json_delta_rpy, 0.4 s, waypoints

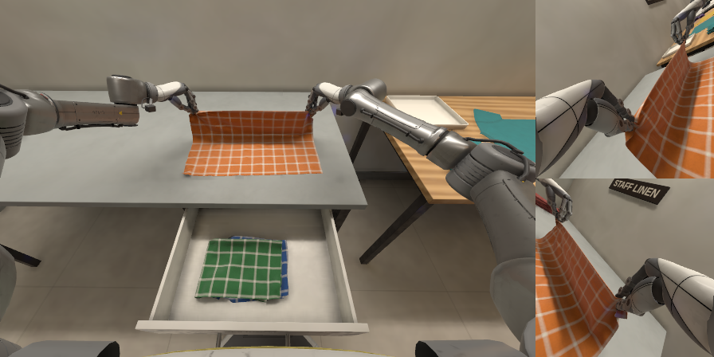R 859 -169 948, 38 30 -88, 68 55 48, 0, tips 17 42 136, 27 55 136, 6 54 137, -11 51 131. L 861 294 947, 33 -30 -90, -66 61 -44, 0, tips 17 -43 135, 27 -55 136, 6 -55 136, -11 -52 132. Base. Head 0 49. Camera 136 1 1363, 66 0 -75, 0 -100 0

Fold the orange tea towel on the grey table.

{"right": {"position": {"x": -50.0, "y": 0.1, "z": 0.0}, "rotation": {"roll": 0.7, "pitch": -0.6, "yaw": -0.3}, "thumb": {"thumb_x": 2.7, "thumb_y": 22.5, "thumb_z": -8.8}, "index": {"index_x": -4.0, "index_y": -12.4, "index_z": -5.1}, "middle": {"middle_x": -0.1, "middle_y": -7.3, "middle_z": -4.0}, "ring": {"ring_x": 0.0, "ring_y": 0.5, "ring_z": 0.0}}, "left": {"position": {"x": -50.0, "y": 0.1, "z": 10.0}, "rotation": {"roll": 3.5, "pitch": 3.5, "yaw": -5.9}, "thumb": {"thumb_x": 2.6, "thumb_y": -21.2, "thumb_z": -8.0}, "index": {"index_x": -4.4, "index_y": 13.5, "index_z": -5.5}, "middle": {"middle_x": -0.2, "middle_y": 6.9, "middle_z": -3.5}}, "base": {"forward": -0.2, "left": 0.0, "turn_left": 0.0}, "head": {"pan": 0.1, "tilt": 0.0}}
